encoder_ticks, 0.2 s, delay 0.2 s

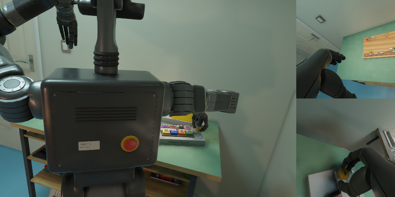R joints 66 65 -74 78 65 -114 153, 384 -541 77, 0 0 -100, -79 -61 0, 28, tips 14 25 124, 24 68 125, 6 69 125, -10 43 56, -22 42 51. L joints 118 34 -60 106 88 -115 70, 386 123 500, 0 0 -100, -100 0 0, 96, tips 15 12 123, 21 -106 124, 4 -106 125, -13 -107 122, -28 -104 102. Torso joints 313. Base. Camera -529 19 598, 91 -24 -34, -23 -97 9
2796,2782,1201,2935,2788,755,3793,28,14,25,124,24,68,125,6,69,125,-10,43,56,-22,42,51,3385,2432,1364,3259,3045,738,2842,96,15,12,123,21,-106,124,4,-106,125,-13,-107,122,-28,-104,102,313,0,0,2048

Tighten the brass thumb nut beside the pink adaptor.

2762,2937,1155,3212,2587,998,3401,28,14,25,124,24,68,124,6,68,124,-10,43,55,-21,42,51,3385,2431,1363,3259,3045,738,2842,96,15,12,123,21,-106,124,4,-106,125,-13,-107,122,-28,-104,102,313,0,0,2048
